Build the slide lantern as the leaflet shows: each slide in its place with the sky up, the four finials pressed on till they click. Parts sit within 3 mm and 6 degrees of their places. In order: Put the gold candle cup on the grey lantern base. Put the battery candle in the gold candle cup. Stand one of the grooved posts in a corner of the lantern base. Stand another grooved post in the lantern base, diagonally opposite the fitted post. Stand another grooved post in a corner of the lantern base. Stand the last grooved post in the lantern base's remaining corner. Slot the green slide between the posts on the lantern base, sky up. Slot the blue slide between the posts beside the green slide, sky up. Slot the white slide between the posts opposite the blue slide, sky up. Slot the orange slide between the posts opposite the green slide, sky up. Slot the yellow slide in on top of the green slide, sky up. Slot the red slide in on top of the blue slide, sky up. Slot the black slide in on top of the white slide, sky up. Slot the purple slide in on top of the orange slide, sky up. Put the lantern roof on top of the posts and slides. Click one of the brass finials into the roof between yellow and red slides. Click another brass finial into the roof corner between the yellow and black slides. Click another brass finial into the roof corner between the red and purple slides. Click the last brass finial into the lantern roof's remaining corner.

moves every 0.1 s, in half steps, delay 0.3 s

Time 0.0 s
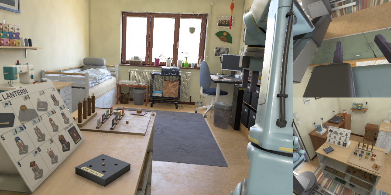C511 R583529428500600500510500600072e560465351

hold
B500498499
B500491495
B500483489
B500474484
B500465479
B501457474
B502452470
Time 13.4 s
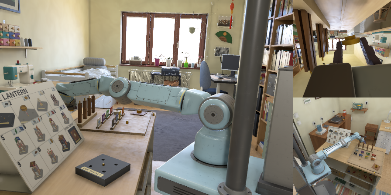C511 R405585576502559581402517490040e478545503

R500482500
R502464499
R504440499
R506420498
R515410494
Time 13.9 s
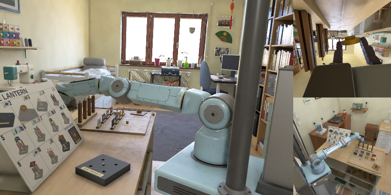C511 R404584576503559581402518490040e478544503

R522412491
R533436487
R541466479501502502500e546410525
R548480479501504502500
R552484475
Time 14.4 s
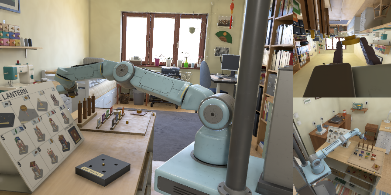C511 R407563575502558581402518490040e482525504

R564492466498504501500
R576496459499506503500
R583500450499508503500e556428501
R584502441499508503500e554434496
R583504433501508502500e548438485
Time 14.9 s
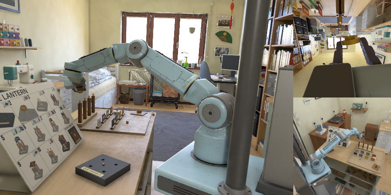C511 R421557567503558581402516492040e496502509

R578504426501508502500e539444478
R572508422501508502500e531452475
R566510418500508504500e524460473
R560510412500508504500e516468470
R554512409501508502500e507474469
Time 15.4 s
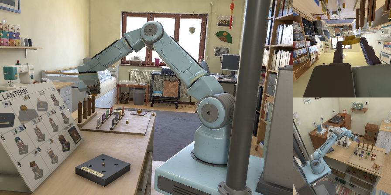C511 R443558550506558581401514498040e509484506

R547514406501508502500e500482468
R543516403501508502500e493486466
R538516401501506502500e486492465
R534516401501506502500e478496466
R528518398499508503500e471502466
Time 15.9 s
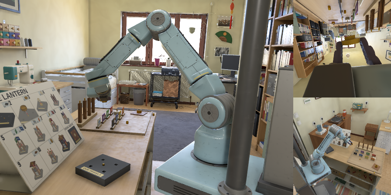C511 R459561526510558581401510505040e513475498

R525520395499508503500e466508462
R521522395501508504500e460516460
R518522394501508504500e455520458
R515522393501506502500e452524455
R512520394501506502500e451526453
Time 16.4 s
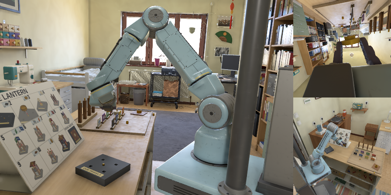C511 R469565499513557581401508511040e508475488

R510522395501508502500
R507522394499508503500
R506524396499506503500
R506526396501506504500e452544439
R504534402501506504500
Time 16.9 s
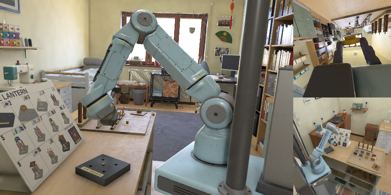C511 R473571471517557581402505517040e495481475

R504544408501506502500
R504552429501508502500
R503556454501508502500
R500546478501506502500
R500532494e482534498
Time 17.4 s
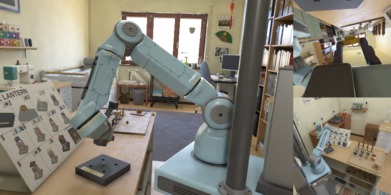C511 R474579443520556580403502523040e482493458

R500518500501502502500
R501508502
hold
hold
hold
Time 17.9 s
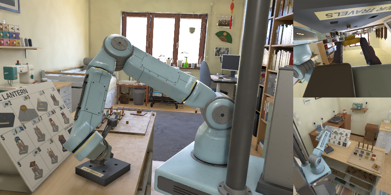C511 R474590437523556580404500527040e476504454

R499508498
R499516496
R497520497
R499518498
R500514500
R500510500
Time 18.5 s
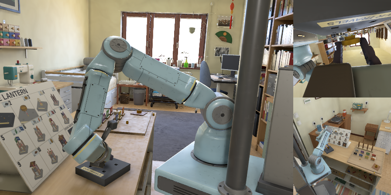C511 R474592437523556580404500527040e475506453

hold
hold
R500502500500500500512
hold
hold
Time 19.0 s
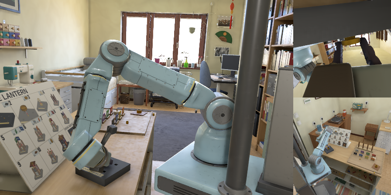C511 R474595436523556580404500528040e474509452

hold
R500496500
R500484500
R501468504498500501503
R500458526494506502500
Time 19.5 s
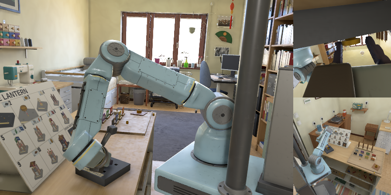C511 R474595436523556580404500528052e473509452

R497454551490514502500e524458572
R494464578486524503500e529464600
R496480592483530507500e535472615
R494492599482532509500e540482622
R491498601482530509500e545488618
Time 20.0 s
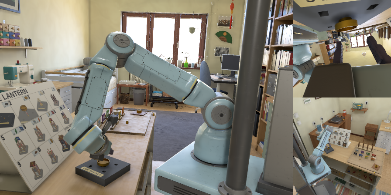C511 R474586444527560575406500534055e480499466

R491502601483530511500
R491504602484532513500
R491504601484532513500
R490502599484530513500e561502590
R491502601486530514500e563506587
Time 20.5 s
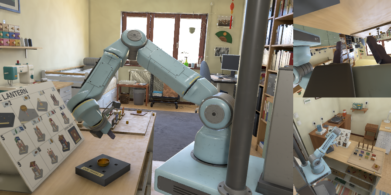C511 R472584469539573556418500558055e490495492

R489504601487532516500
R488504600488532518500
R489502601490530517500
R488502600490530517500e555518558
R486502600490530519500e554524556
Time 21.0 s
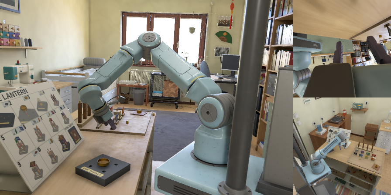C511 R470585496542585532439500579055e506496515

R488502604493532520500e552524548
R486502600493532520500e545524542
R485502603495530519500e539526538
R486502605495530521500e536530535
R485502603497532520500e532532532
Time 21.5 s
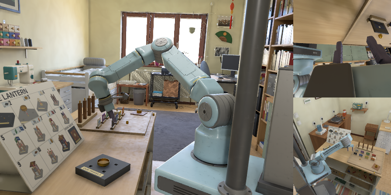C511 R466586524533594512465500594055e522501530

R485502603497532520500e524534529
R485502603499530520500e519536525
R485500603502530521500
R484500605503532523500
R484502605502530521500
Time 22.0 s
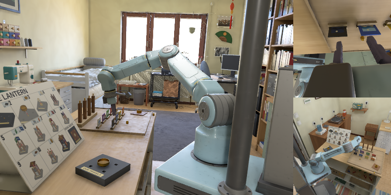C511 R463586553517599500495500600055e531509539

R484502605504530520500
R482502606506532521500
R482502602508530520500e478556509
R483506599507530519500
R485512586507530519500
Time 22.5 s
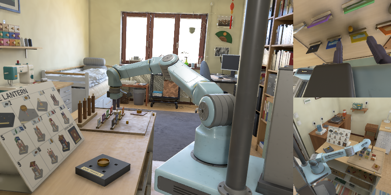C511 R459586582497600500524501597055e531520544

R486514572511530517500
R489518549510526515500
R492520529507520512500
R494512513505512507500
R497504503
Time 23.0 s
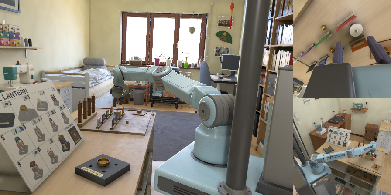C511 R456588607482598510551500586055e523534544

hold
hold
hold
hold
R497500499
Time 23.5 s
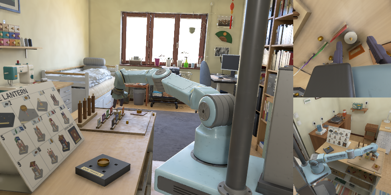C511 R455591611477596516559500581055e524536545

hold
hold
hold
R503510501
R503520501
R503528501
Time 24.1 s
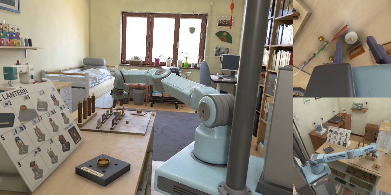C511 R455591611477596516559500581055e524537545

R500530500
R501526502
R501520502
R501514502
R501510504
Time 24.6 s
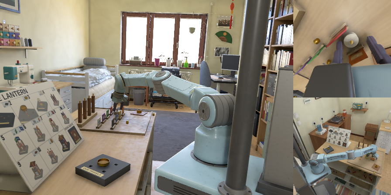C511 R455597611478596516559500581055e524539545

hold
hold
R500500500500500500460
R500500500500500500460
R500500500500500500460
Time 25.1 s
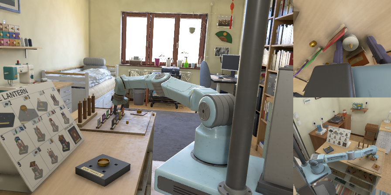C511 R456600612478596516559500581055e524542545

R500500500500500500460
hold
R500500500
hold
hold
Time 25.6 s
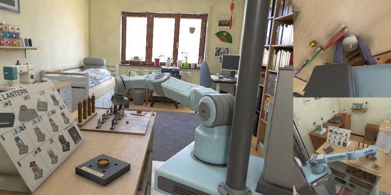C511 R456600612478596516559500581035e524542545

R500484500
R501464497
R502442484500504500500
R503432469500508500500
R503440449500510500500e550432508
R506458433499512498500
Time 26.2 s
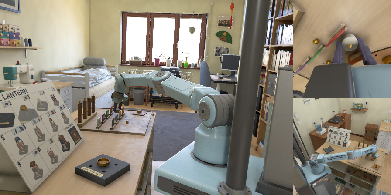C511 R456595611477596516559500581035e524539545

R506468422500514500500
R506478407500514500500
R507490398499514498500e538444492
R507498394497516499500
R507502394498516501500
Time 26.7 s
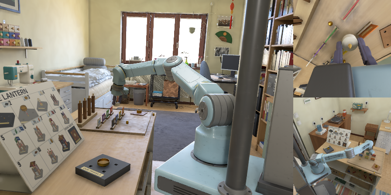C511 R457582594479596519568500573035e537521546

R507504392500516500500
R505502395500516500500e501460480
R505502395499516498500e494468481
R507502394499516498500
R505502393500516500500
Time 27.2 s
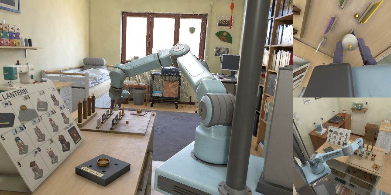C511 R458581562483596522579500561035e543504541

R505502395498516501500
R505502393498516501500e473476476
R505502395500516500500e469482476
R505502393500516500500e463482472
R505502395499516498500e458484471
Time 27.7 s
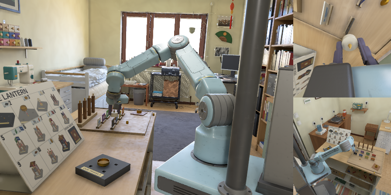C511 R460582536486596524587500550035e540497536

R505502395499516498500e453488469
R505502395500514500500e453490467
R507502392500516500500e449492464
R505502395500516500500e444496462
R505502395498516501500e443500458
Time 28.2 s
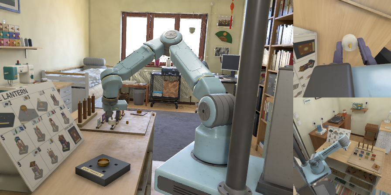C511 R461582507490596526593500536035e529492528

R505502395498516501500e441502455
R505500395500516500500e438504452
R507502394499514498500e436508448
R507502394499516498500e437510443
R505504393500516500500e436514437
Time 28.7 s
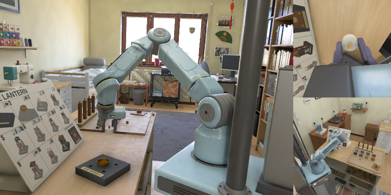C511 R462583478494596527598501521035e514491517

R505506395500516500500e437516435
R507510403498516501500e443520439
R505514416498516501500e450524445
R503518438500514500500e461524455
R503518464500510500500
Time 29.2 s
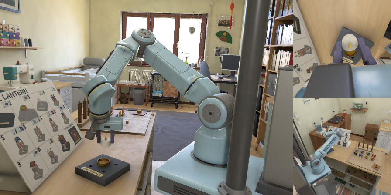C511 R464584449498596528600500506035e496494501

R500514483500508500500
R500508494
R501504497
hold
hold
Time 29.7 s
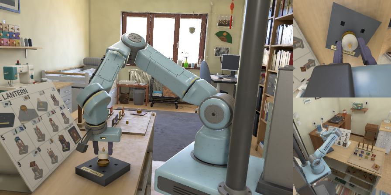C511 R464588437501596528600500495035e487499491

R498508501
R498516501
R498520501
R500520500
R500516500
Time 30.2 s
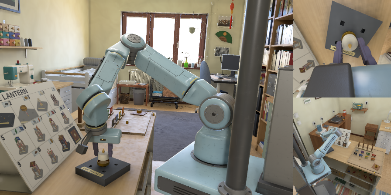C511 R464589437501596528600500495035e486500490

R500510500
R500506500
R500502500
hold
hold
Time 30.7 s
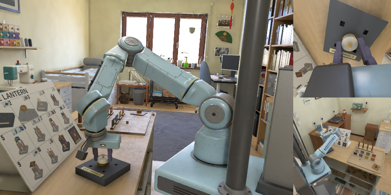C511 R464593437501596528600500495035e484503490

R500502500498500501512
hold
R500502500500500500500
hold
R500492500
R498476501
R496460506500500500483e518476508
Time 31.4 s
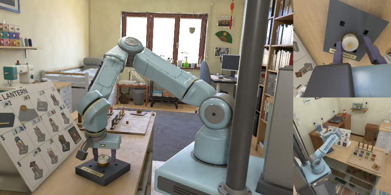C511 R464594437501596527600500495047e484503490

R494446513e527466513
R485446534500496500500e536464526
R475458562498488501500
R464470583496478500500
R462476588495470498500
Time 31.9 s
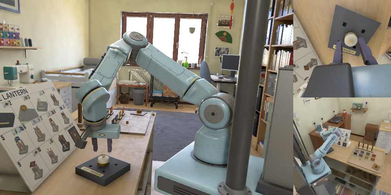C511 R463584439501596527600500496030e488498491

R460480589493466498500e550492560
R460482589494464500500e545502560
R459484592493464498500
R461486591495464498500
R460486589495464498500
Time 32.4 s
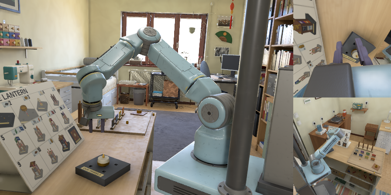C511 R453576462495597522598500520030e502492506

R460484589495464498500e531514539
R460484589495466498500e526520537
R461484591494464496500e520520533
R463484590496464495500e512520525
R461484591497464497500e506520521
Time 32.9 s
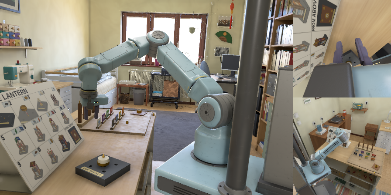C511 R443572487491599514585500552030e512494518

R461484591496464495500e498524516
R461482591496464495500e491524510
R463484590496464495500e483526505
R463484590498464494500e474528500
R463486586498466494500
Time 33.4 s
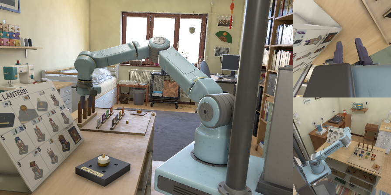C511 R432568512492599506563500578030e515500525

R461488586499466496500
R466494578499466496500
R471498568498468494500
R475504555500470494500
R481510538500472496500
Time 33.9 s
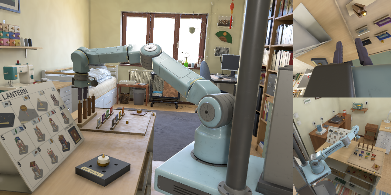C511 R423564537495600501535500594030e507508524

R489514522501478497500
R496512510
hold
hold
hold
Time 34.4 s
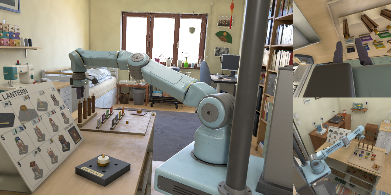C511 R418566548500600500511500599030e494518518

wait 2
Re496492491
hold
Re496488489
hold
Re493488488
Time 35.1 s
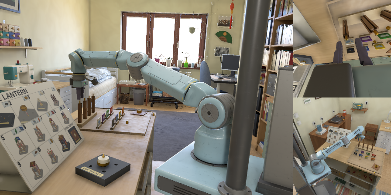C511 R418566548500600500511500599030e494518517

hold
hold
hold
R499516503500498500500
R497534503
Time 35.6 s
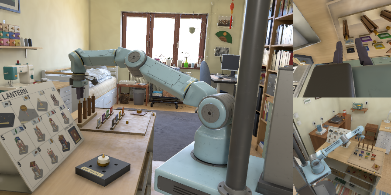C511 R418566548500600500511500599030e493516514

R499546503
R500550500
R500544500
R498532501
R501518504
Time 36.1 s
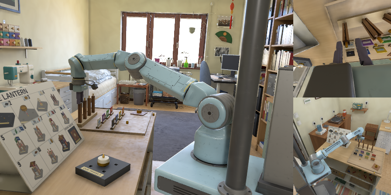C511 R418574548500600500510500599030e493518515

R502512506
hold
hold
R500498500500500500470
hold
